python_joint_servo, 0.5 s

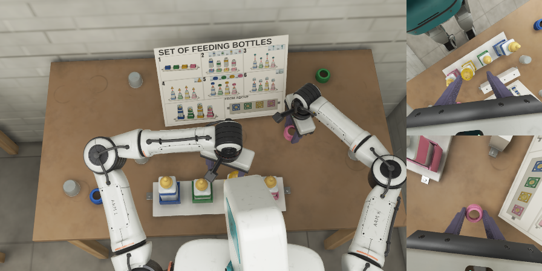R joints 93 23 -101 67 -84 82 -67, 573 -158 53, 0 0 -100, 94 35 0, 50. L joints 107 24 -80 107 110 -101 -111, 364 60 239, 0 0 -100, 30 95 0, 76. Torso joints 318. Base. Camera -24 80 1446, 38 4 -93, 6 -100 -1
right.servo_j([1.617, 0.408, -1.762, 1.167, -1.461, 1.430, -1.176])
right.gripper.move(0.050)
left.servo_j([1.872, 0.423, -1.392, 1.872, 1.925, -1.766, -1.936])
left.gripper.move(0.076)
torso.move(0.318)
base.move(0.000, 0.000, 0.000)

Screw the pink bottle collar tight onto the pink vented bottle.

right.servo_j([1.624, 0.414, -1.759, 1.174, -1.458, 1.435, -1.174])
right.gripper.move(0.040)
left.servo_j([1.865, 0.444, -1.396, 1.876, 1.917, -1.766, -1.933])
base.move(0.000, 0.000, -0.001)
